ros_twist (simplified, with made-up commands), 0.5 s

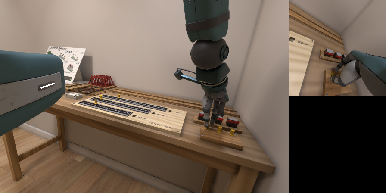R 526 305 44, 0 0 -100, 85 52 0, 7, tips 15 31 124, 16 63 125, 6 44 74. Base. Camera 280 -81 226, 6 96 -27, 100 -4 8

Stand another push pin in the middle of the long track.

twist: {linear: {x: 0.001, y: 0.000, z: -0.022}, angular: {x: 0.00, y: 0.00, z: 0.00}}
gripper: {position: 0.007}
thumb: {thumb_x: 0.000, thumb_y: 0.000, thumb_z: 0.000}
index: {index_x: 0.000, index_y: 0.000, index_z: 0.000}
middle: {middle_x: 0.000, middle_y: 0.000, middle_z: 0.000}
cmd_vel: {linear: {x: 0.000, y: 0.000}, angular: {z: 0.000}}
